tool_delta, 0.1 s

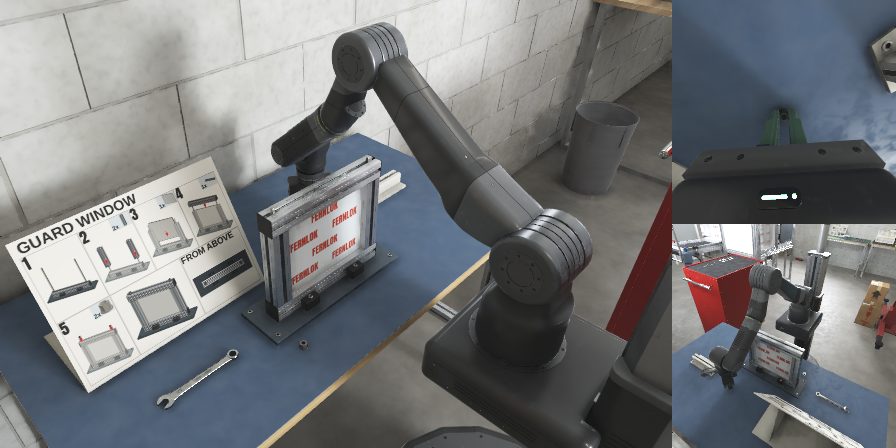R -57 830 1127, 0 100 0, 98 0 19, 12. Base. Camera 1608, 0 60 80, 100 -1 0

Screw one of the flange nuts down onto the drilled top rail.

R499500483500500500488 B500500500
